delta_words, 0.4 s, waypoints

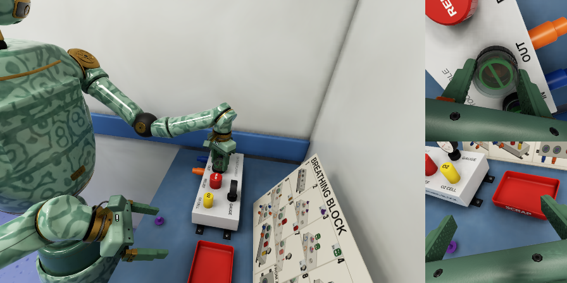R -109 459 314, 77 56 31, 37 1 -93, 110. L 54 519 658, 0 100 0, -64 0 76, 53. Camera 1474, 3 53 84, 100 -5 0

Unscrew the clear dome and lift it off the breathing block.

R away 1 L right 1 away 2 ccw 51 close 10
